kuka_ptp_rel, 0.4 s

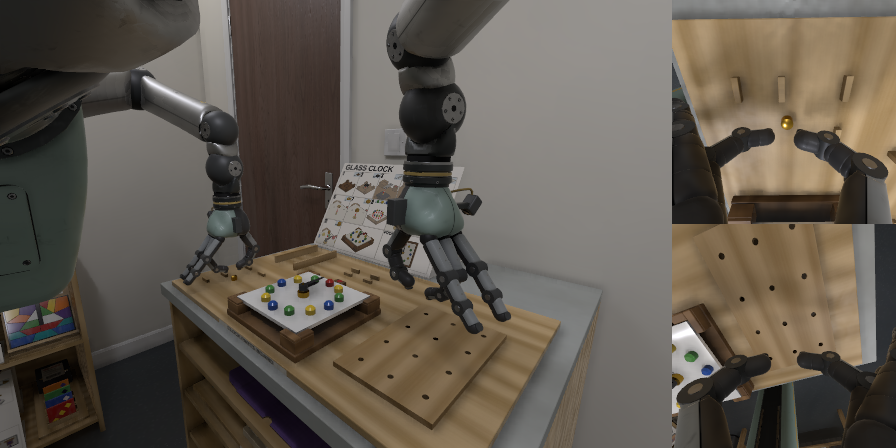R joints 125 47 -124 121 -72 17 -96, 457 -248 116, -1 0 -100, -24 -97 0, 24, tips 0 -22 129, 23 103 129, 0 20 131, -23 101 131. L joints 112 44 -121 128 -68 3 -15, 416 207 36, 0 0 -100, 100 -8 0, 17, tips 0 19 129, 23 -97 134, 0 -16 130, -23 -102 130. Torso joints 708. Base. Camera 93 -452 303, 69 69 -22, 71 -71 0

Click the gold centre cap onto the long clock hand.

R: PTP_REL {A1 5.16, A2 10.46, A3 -6.85, A4 -8.01, A5 -5.12, A6 -0.01, A7 -19.67}
R: GRIP(24.3)
L: PTP_REL {A1 -0.81, A2 -0.24, A3 -0.26, A4 -0.27, A5 0.42, A6 -0.81, A7 -0.07}
L: GRIP(17.5)
L: SET_index({index_x 0.0, index_y 1.2, index_z 1.0})
L: SET_ring({ring_x 0.0, ring_y -0.5, ring_z -1.3})
